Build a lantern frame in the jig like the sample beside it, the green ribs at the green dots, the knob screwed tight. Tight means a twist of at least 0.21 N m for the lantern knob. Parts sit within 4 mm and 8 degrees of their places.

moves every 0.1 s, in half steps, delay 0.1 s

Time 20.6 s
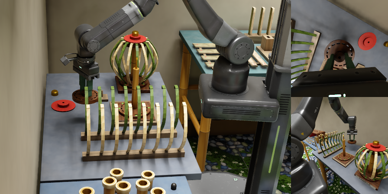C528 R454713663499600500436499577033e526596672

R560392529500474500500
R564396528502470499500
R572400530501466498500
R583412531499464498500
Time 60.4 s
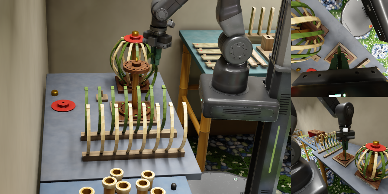C528 R519700705497600495582499442010e574568696

R499498496
hold
R500498500500500500500
R500500500
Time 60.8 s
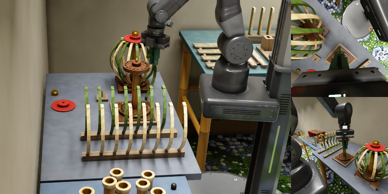C528 R518700704500600499582500442010e573568695

R497500497
R496500493
R495500491
R495502491
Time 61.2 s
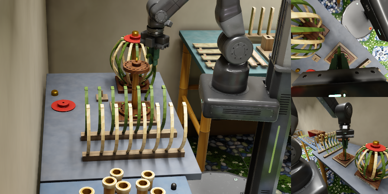C528 R517700703500600500582500442010e573568695

R493502491
R493500489
R495500489
R495500491
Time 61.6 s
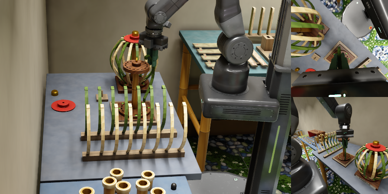C528 R516700701500600500582500442010e572568694

R493502491
R493502491
R495500491
R496502493
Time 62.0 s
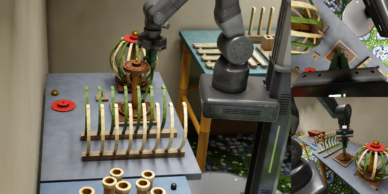C528 R514701699500600500582500442010e570569693

R496504495
hold
R500500500500500500500
R500500500498500501500
